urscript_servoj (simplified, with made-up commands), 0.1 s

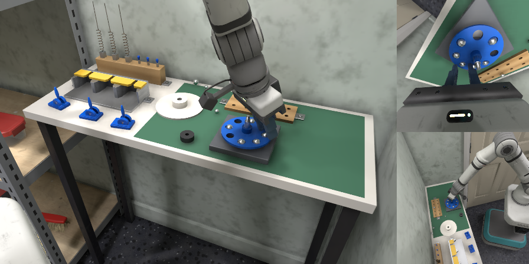R joints -14 37 112 -45 15 70, 623 95 803, 37 -9 -92, 24 97 0, 24. Torso joints 443. Camera 189 -224 1192, 49 63 -60, 78 -63 -2
servoj([-0.2377, 0.6536, 1.9541, -0.7870, 0.2549, 1.2234])
rq_move(199)
set_torso([0.443])

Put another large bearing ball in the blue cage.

servoj([-0.2397, 0.6485, 1.9506, -0.7666, 0.2615, 1.2040])
rq_move(187)
